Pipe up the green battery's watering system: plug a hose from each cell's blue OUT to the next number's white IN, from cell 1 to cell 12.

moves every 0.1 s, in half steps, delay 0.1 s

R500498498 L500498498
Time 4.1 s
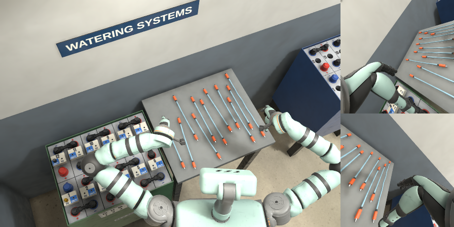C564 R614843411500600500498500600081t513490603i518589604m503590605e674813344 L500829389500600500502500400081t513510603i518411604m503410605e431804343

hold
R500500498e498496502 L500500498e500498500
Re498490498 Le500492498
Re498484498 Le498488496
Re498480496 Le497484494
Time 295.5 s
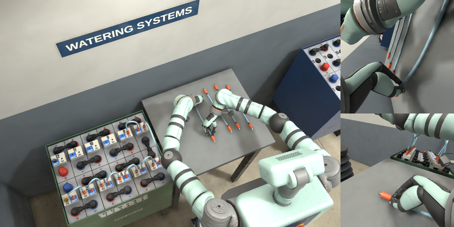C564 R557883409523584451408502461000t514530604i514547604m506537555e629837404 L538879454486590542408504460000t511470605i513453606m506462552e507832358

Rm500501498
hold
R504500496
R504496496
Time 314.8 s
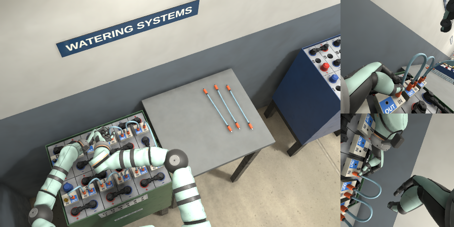C564 R440830390550554568420498560009t513524604i513555605m506537562e510793344 L434865398592540506507500400000t512468605i514453606m506462553e378842301

L503514494
L504514496
Li511547462
hold
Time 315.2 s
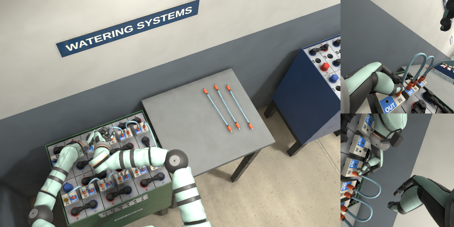C564 R440830390550554568420498560009t513524604i513555605m506537562e510793344 L434865398592540506507501400000t512468605i514452607m506462553e377842301

hold
L503516494
L505518491
hold
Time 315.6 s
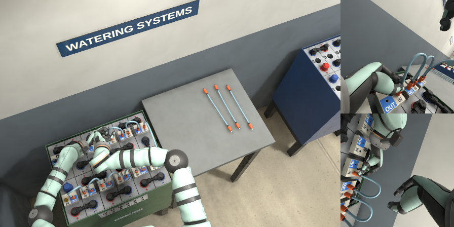C564 R440830390550554568420498560009t513524604i513555605m506537562e510793344 L434865397592540506507501400000t513468605i514452607m506462553e377842301

hold
hold
L504518496i511547461
L504520496
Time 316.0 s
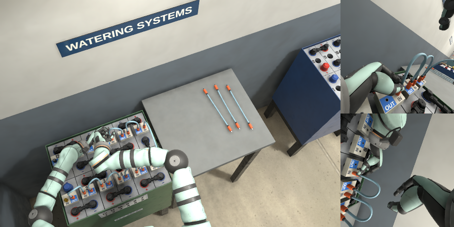C564 R440830390550554568420498560009t513524604i513555605m506537562e510793344 L434866397592539506507501400000t513468605i514452607m506462553e377843301

hold
hold
hold
L506520497
L506522497i511547461
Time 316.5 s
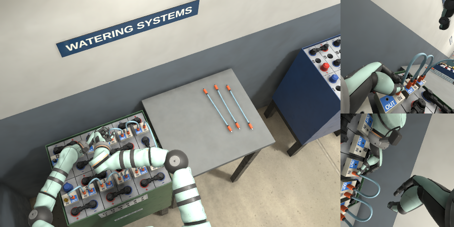C564 R440830390550554568420498560009t513524604i513555605m506537562e510793344 L434866397592539507507501400000t513467605i514452607m506462553e377843300

hold
hold
L504524500
L504526500
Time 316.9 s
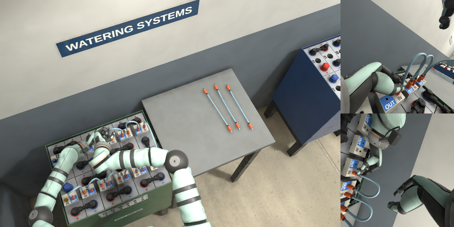C564 R440830389550554568420498560009t513524604i513555605m506537562e510793344 L434866397592539507507501400000t513467605i514452607m506462553e377843300

hold
Li511548461
hold
Li511548461
hold
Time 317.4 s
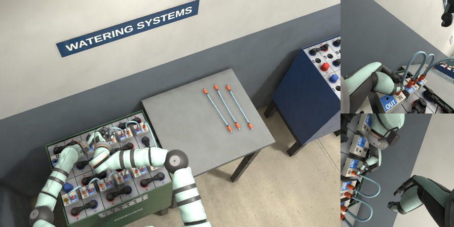C564 R440830390550554568420498560009t513524604i513555605m506537562e510793344 L434867397592539507507501400000t513466605i514451607m506462553e378843301

L504512496
L504504496t506458468
L504500496
L503494494
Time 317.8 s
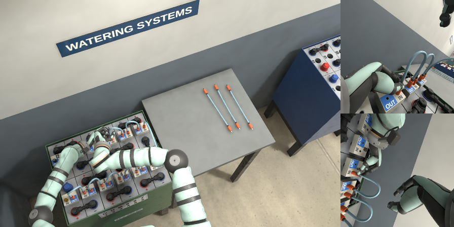C564 R440830390550554568420498560009t513524604i513555605m506537562e510793344 L434867397591540506507501400000t514465604i514450607m506462553e377843300

L501494494
L501492494
R504496496 L501492494500500500500
hold
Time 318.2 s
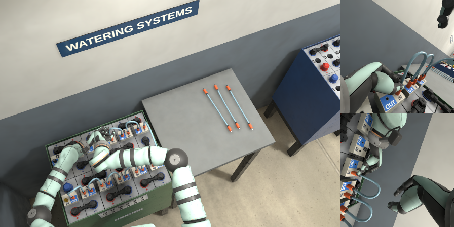C564 R440830390550554568420498560009t513524604i513555605m506537562e510793344 L434866397591541506506500400000t514465604i513450607m506462553e376842300

L503494494
hold
Lt507459470i512548464
L502494498t504468480i509541475m500500502
L500494500t501490495i503519492m500500504
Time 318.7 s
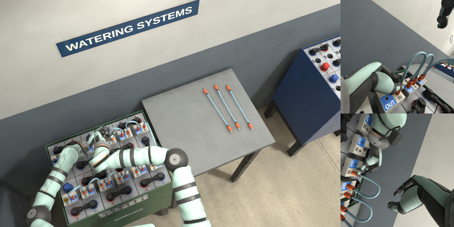C564 R440830390550554568420498560009t513524604i513555605m506537562e511793344 L434866397591540506507500400000t513464604i513450607m506462553e376842300

R510498495498498500500 L496486498t499507500i500501498m500502507
R520500494 L487474495t499509500i500498498m499501507
R533502493494496501500 L481452492t501507500
R547504491490492501500 L483434488502502502500i500497499
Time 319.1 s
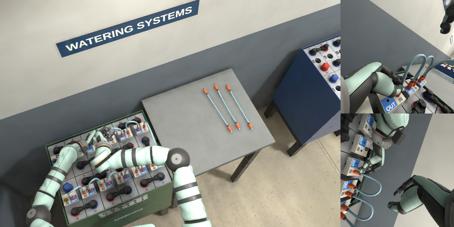C564 R442830390549555568419499559009t513524604i513555605m506537562e513792344 L433864397591540506506500400000t512470604i513450605m506464559e375841300

R561504490486490501500 L499414488509512507500t501501500i500498500m500500501e483450508
R569506491484488504500 L517402488513520515500m500500501
R567506491484488504500 L531402489516524519500t500499500i500500501
R564504492484488502500 L539412488518526518500
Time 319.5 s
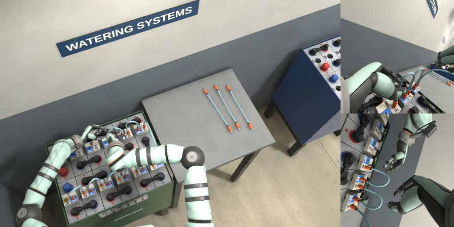C564 R454832388543562566415503552009t513524604i513555605m506537562e529792346 L432847395589545501498506400005t513474604i513448605m505463562e370830301

R555504491484490502500e568498493 L543418490518528518500
R551502491486490501500e561496490 L547426489518528518500
R549502491486490501500 L551434489518526518500
R547502491486490501500 L553444489518526516500
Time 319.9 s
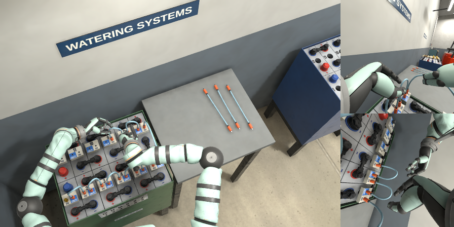C564 R466834387536569562411507544009t513524604i513555605m506537562e545791345 L441830393581558491476518404005t513473604i513448606m505463562e374820306

R542500494488492501500 L547460491515522515500
R532500495492494501500 L537474492511516511500
R516498496496498500500 L520486494507510505500
R502496498498500500500
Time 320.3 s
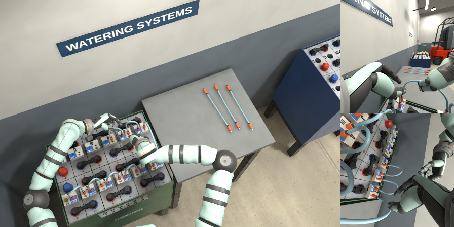C564 R475835385532575558408510537009t513524604i513555605m506537562e555791342 L451821391571569485459524412005t513473604i513448606m505463562e381814311

L498498496500500500500
hold
hold
hold
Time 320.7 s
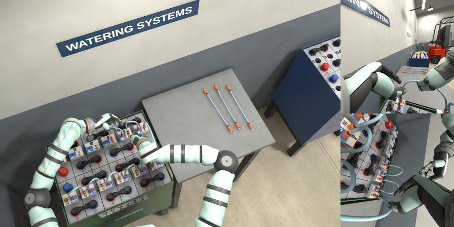C564 R475835385531575558408510537009t513524604i513555605m506537562e556791342 L451821391571569485457525413005t513473604i513448606m505463562e382814312

hold
hold
R498498498
hold
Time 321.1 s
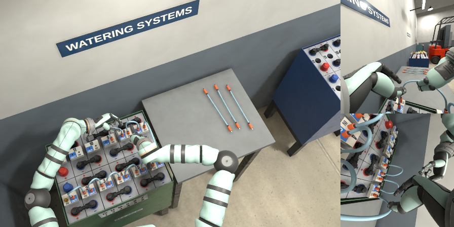C564 R476835385531575558408510537009t513524604i513555605m506537562e556791342 L451821391571569485457525413005t513473604i513448606m505463562e382814312

hold
hold
B500499500
B501494501
B501488502
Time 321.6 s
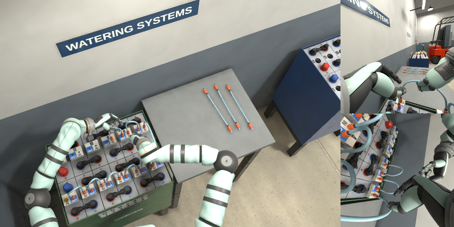C564 R476835386532575558408510537009t513524604i513555605m506537562e557791342 L451821391571569485457525413005t513473604i513448606m505463562e382814312

B502482503
B503476504
B504469505
B504464505
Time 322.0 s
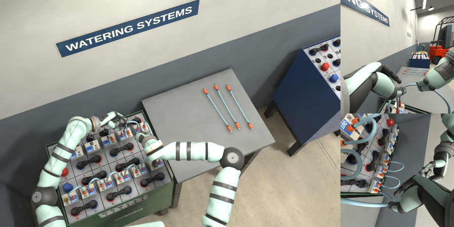C564 R482835389531575558407510536009t513524604i513555605m506537562e562791345 L458821394571569486458525413005t513473604i513448606m505463562e388814314

B505459506
B506454507
L504496498 B506449508
B507445509
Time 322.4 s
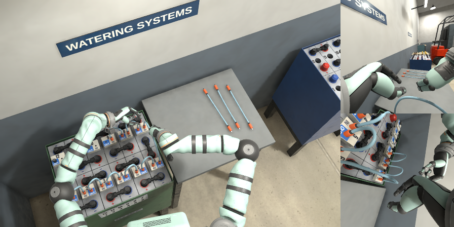C564 R500835396530575559407510534009t513524604i513555605m506537562e582791356 L475821401571569487460525412005t513473604i513448606m505463562e409814320

B507441510
B508438510
B508435510
B508432510
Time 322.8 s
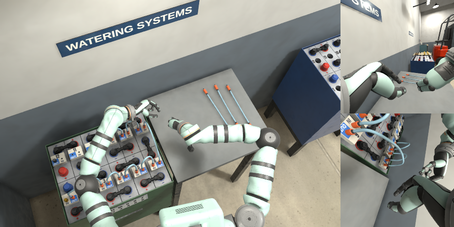C564 R518835405528575560406510532009t513524604i513555605m506537562e598791365 L493821409572569489463525411005t513473604i513448606m505463562e426814325

B508430511
B509429511
B509429511
B509429511
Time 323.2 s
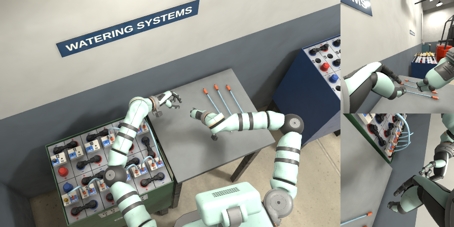C564 R542835418526575560405510529009t513524604i513555605m506537562e623791380 L517821421572569492466525409005t513473604i513448606m505463562e452814334

B509429511
R500496496 B509430511
B509432511
B508434510
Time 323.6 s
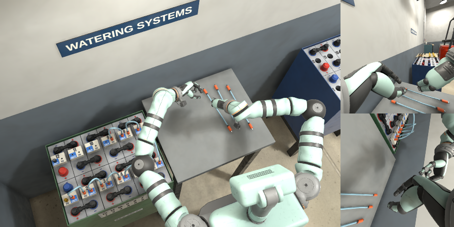C564 R565835431524575561404510525009t513524604i513555605m506537562e648791396 L541821433572569494469525408005t513473604i513448606m505463562e479814345

B508436510
B507440510
B507444509
B506447508
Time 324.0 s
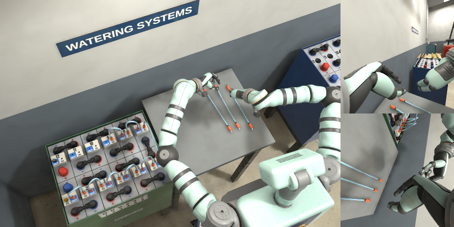C564 R586835444522576562403510522009t513524604i513555605m506537562e669791412 L561821445572569496472525407005t513473604i513448606m505463562e502814355

B506452507
B505457507
B505461506
B504467505
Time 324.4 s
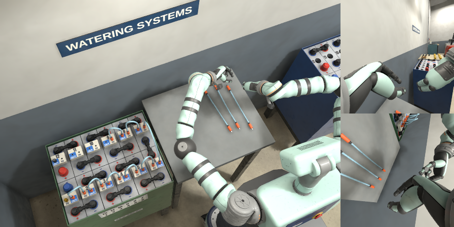C564 R601835453520576562403510520009t513524604i513555605m506537562e686791424 L576821454572569498474525407005t513473604i513448606m505463562e520814363

B503473504
B502479503
B502485503
B501492502
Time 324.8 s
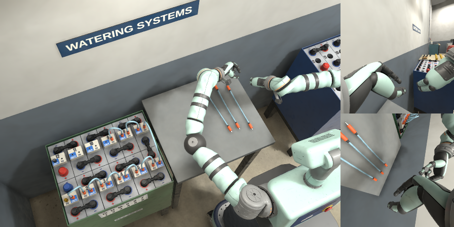C564 R609835459520576563402510519009t513524604i513555605m506537562e695791431 L584821459572569499475525406005t513473604i513448606m505463562e530814368

hold
hold
hold
hold
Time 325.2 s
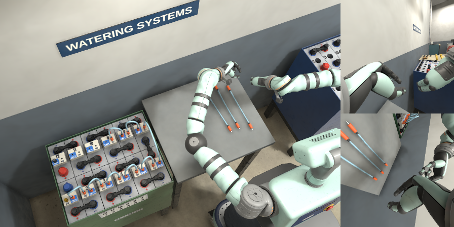C564 R609835459520575563402510519009t513524604i513555605m506537562e697791432 L584821460572569499475525406005t513473604i513448606m505463562e532814369

hold
R491498489492496501500t500501500i500499500 L496498502505504508500
R476500476484494500500t500504499i500496499 L488502505508510515500
R465504469476492500500t501517495i502483494m500500499 L483508508512512521500
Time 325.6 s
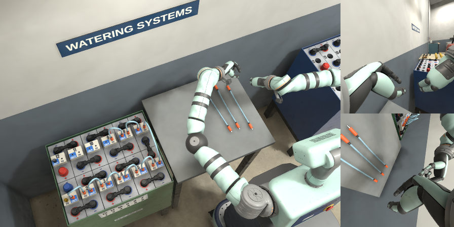C564 R608835458518578560402511516009t513524604i513555605m506537562e696791432 L583821460569572499472526408005t513473604i513448606m505463562e532814369

R463508465470490499500t500502499i500497499m500500501 L479514508514514525500
R465514467468488499500t501513496i502488496m500500499 L481520508515516527500
R467516469468488499500t500494502i499507503m500500501 L485526508515516527500
R469520473468488499500t500504499i500497499m500500499 L487530507517514529500
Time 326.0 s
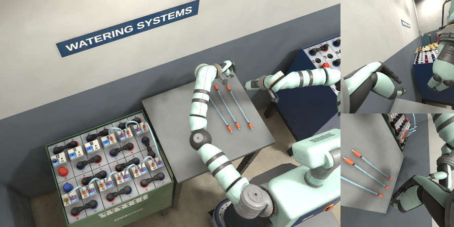C564 R599838450515589542401514506000t513534602i514544602m506537562e690792433 L579826463555584500457528415005t513473604i513448606m505463562e536812372

R471522473468490501500t500493502i499507502m500500501 L487532507517514529500
R473524474468490501500t499495502 L488536505515514527500
R476526476468488499500i499506502 L490538505517514527500
R478528478468488499500t500497501 L490542505517514529500
